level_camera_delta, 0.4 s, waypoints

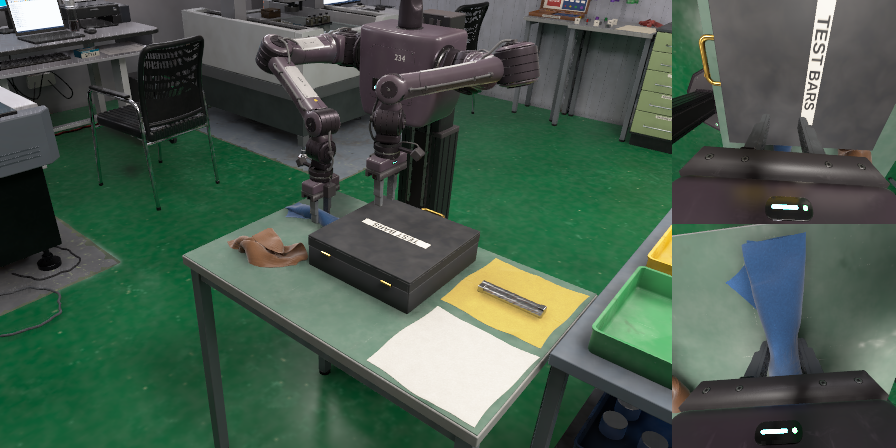R -36 781 1464, 0 100 0, 68 0 74, 39. L 133 649 1319, 0 100 0, -68 0 -73, 40. Base. Camera 797, 1 48 88, 100 -1 0

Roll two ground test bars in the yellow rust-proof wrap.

R500500500500500500517 L500500500 B500500500
